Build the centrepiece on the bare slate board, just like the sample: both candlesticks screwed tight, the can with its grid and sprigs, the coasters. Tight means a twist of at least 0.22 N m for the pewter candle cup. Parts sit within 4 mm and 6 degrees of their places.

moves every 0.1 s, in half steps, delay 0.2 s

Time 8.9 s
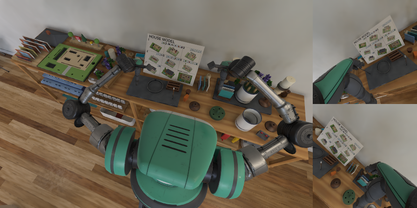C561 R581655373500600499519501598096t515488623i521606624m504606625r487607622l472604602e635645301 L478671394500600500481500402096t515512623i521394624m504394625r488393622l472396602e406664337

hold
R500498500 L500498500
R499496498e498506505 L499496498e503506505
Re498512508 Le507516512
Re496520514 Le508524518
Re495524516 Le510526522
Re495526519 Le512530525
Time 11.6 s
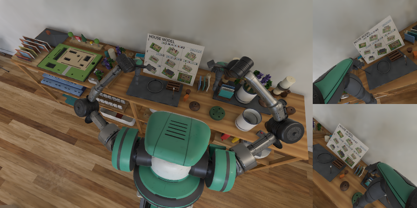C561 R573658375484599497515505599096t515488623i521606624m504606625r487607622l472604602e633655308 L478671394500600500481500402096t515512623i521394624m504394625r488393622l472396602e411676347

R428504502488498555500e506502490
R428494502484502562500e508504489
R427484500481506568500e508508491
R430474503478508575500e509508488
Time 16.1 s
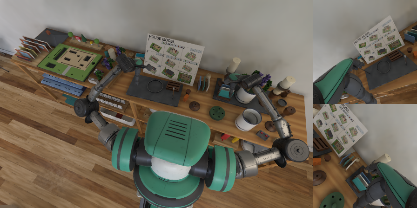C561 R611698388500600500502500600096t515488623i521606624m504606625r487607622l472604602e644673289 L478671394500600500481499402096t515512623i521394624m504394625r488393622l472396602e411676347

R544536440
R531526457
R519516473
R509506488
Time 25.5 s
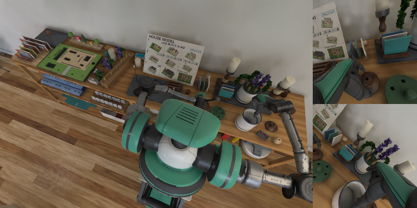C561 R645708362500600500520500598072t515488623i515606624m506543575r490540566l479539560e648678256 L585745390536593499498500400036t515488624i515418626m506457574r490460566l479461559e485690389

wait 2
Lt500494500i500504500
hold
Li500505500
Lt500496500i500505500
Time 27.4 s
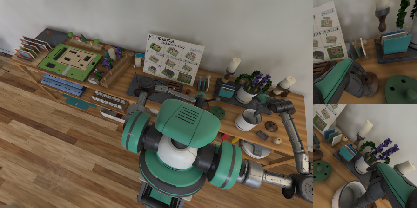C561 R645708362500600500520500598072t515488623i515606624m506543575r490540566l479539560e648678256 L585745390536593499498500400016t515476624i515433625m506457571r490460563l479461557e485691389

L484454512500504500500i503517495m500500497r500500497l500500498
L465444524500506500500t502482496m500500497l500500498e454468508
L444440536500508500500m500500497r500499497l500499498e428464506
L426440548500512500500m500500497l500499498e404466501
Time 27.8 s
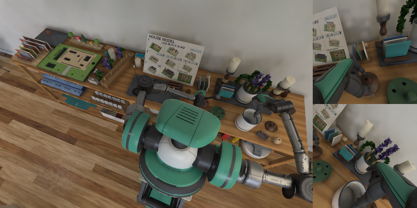C561 R645708362500600500520500598072t515488623i515606624m506543575r490540566l479539560e648678256 L583738392536593499496500400016t515476624i515433626m507457567r490460560l479460555e483689389

L418442553500514500500e393472494
L414444555500514500500m500499498r500499498l500499498e393476485
L413442558500514500500e397478476
L413442558500514500500e402480468
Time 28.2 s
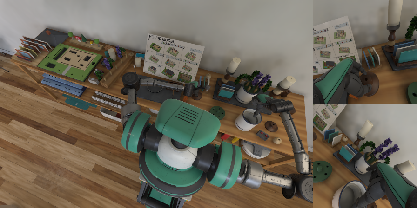C561 R645708362500600500520500598072t515488623i515606624m506543575r490540566l479539560e648679256 L568726402536593496488500401016t515476624i516433626m507456564r490459558l478459552e465682390

L415444557500514500500m500499499r499499499e409486464
L415444557500514500500e421484462
L413444558500514500500
L413442558500514500500
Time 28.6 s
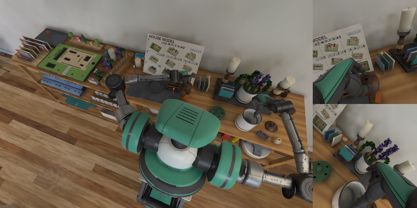C561 R645708362500600500520500598072t515488623i515606624m506543575r490540566l479539560e648678256 L550714414535593493478501402017t515476624i516433626m507455563r490458556l478459551e444678384

L413444558500514500500
L415444557500514500500
L413444558500514500500
L413444558501516502500
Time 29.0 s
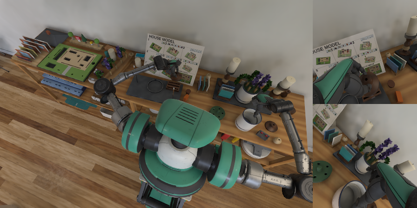C561 R645708362500600500520500598072t515488623i515606624m506543575r490540566l479539560e648678256 L532703426535593489468500405017t515476624i516433626m506455562r490458556l478459551e431676376

L415444557501516502500
L414444555500514500500
L414446555500514500500e498486497
L409450551501514502500
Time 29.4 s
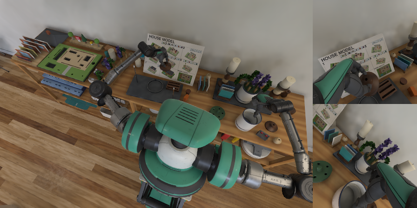C561 R645708362500600500520500598072t515488623i515606624m506543575r490540566l479539560e648678256 L514691438533593485458500409017t515476624i516433626m506455562r490458556l478459551e426675372

L407460543501514502500
L400472531500514500500
L392484520500514500500
L384494510501514502500
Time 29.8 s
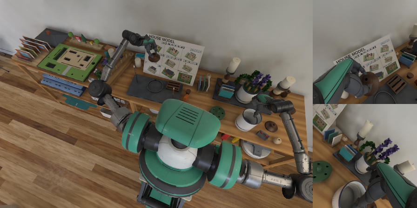C561 R645708362500600500520500598072t515488623i515606624m506543575r490540566l479539560e648678256 L495682448531593482449500414017t515476624i516433626m506455562r490458556l478459551e426673372

L384498506501514502500
L386500505501514502500
L390502505500514500500e498490497
L403510504500512500500
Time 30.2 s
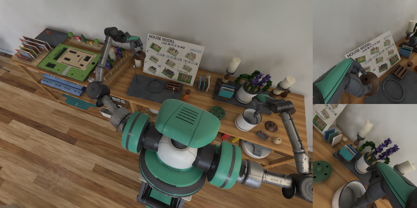C561 R645708362500600500520500598072t515488623i515606624m506543575r490540566l479539560e648678256 L471680450529593479441500419017t515476624i516433626m506455562r490458556l478459551e424673369

L423518502501510502500
L450524501
L475522500
L491516500500502500500
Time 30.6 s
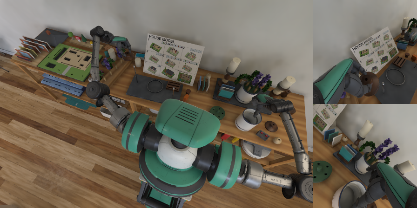C561 R645708362500600500520500598072t515488623i515606624m506543575r490540566l479539560e648678256 L453683451527593477434500425017t515476624i516433626m506455562r490458556l478459551e424672369

hold
hold
hold
hold
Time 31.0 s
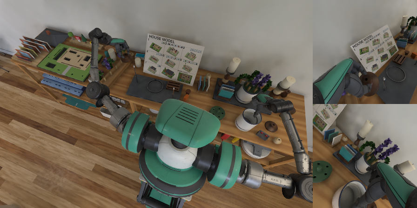C561 R645708362500600500520500598072t515488623i515606624m506543575r490540566l479539560e648678256 L451686451527593476434500425017t515476624i516433626m506455562r490458556l478459551e423673369

L514500488t503483495r500499500
L529504474
L542508460499500503500
L550510454
L544510459
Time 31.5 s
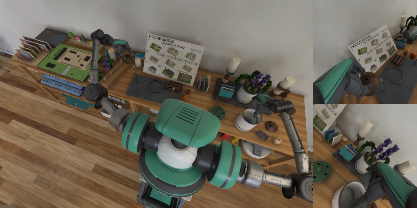C561 R645708362500600500520500598072t515488623i515606624m506543575r490540566l479539560e648678256 L454687448527593476434500425017t517476624i516433626m506455562r490457556l478459551e421674367

L530510472
L516512484
L508516493
L502524499
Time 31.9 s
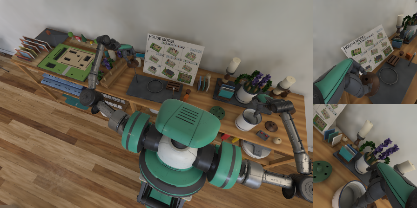C561 R645708362500600500520500598072t515488623i515606624m506543575r490540566l479539560e648678256 L462689440525594476433499425017t517476624i516433626m506455562r490457556l478459551e415676360

L500536500
L500558500
L497578499
L497588499
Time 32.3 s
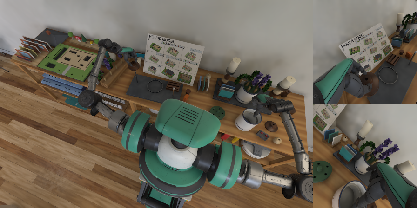C561 R645708362500600500520500598072t515488623i515606624m506543575r490540566l479539560e648678256 L463695440526594476433500425017t517476624i516433626m506455562r490457556l478459551e414677358

L499590498
L499590498
L499590498
L499592498
